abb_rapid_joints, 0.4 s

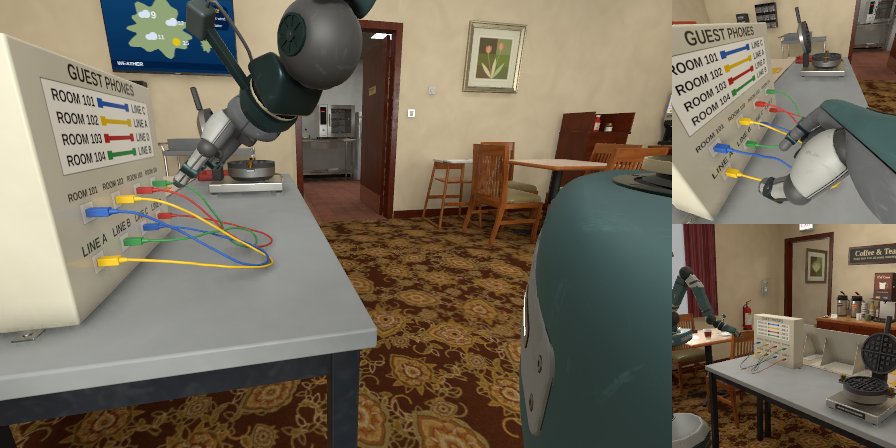R joints 3 16 143 -37 58, 547 14 973, 53 49 -69, 70 -71 4, 26, tips 15 19 124, 15 75 125, 7 44 74. Torso joints 620. Base. Camera 153 235 1023, 56 -78 -28, -81 -59 0
MoveAbsJ [2.7,15.9,143.1,-37.0,58.2], vmax, fine, tool0;
g_MoveTo 25.6;
Set_thumb [15.1,18.8,124.3];
Set_index [15.1,75.1,125.3];
Set_middle [6.7,43.7,74.1];
Set_torso [620.3];
Set_base [0.0,0.0,0.0];

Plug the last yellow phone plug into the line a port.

Stop;
